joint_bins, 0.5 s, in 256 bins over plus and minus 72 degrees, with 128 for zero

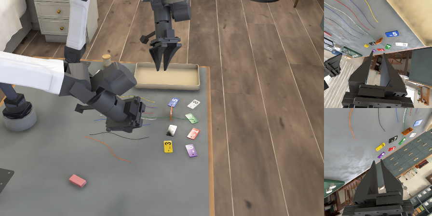R joints 27 4 107 31 82 32, 402 -76 122, 47 39 -79, -6 91 42, 14. L joints -3 13 93 60 53 -49, 424 245 123, 23 -58 -78, 80 57 -19, 25. Camera 639 -766 795, -16 75 -64, 98 21 1

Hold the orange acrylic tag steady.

145 156 111 110 131 142 48 140 145 117 124 127 104 84
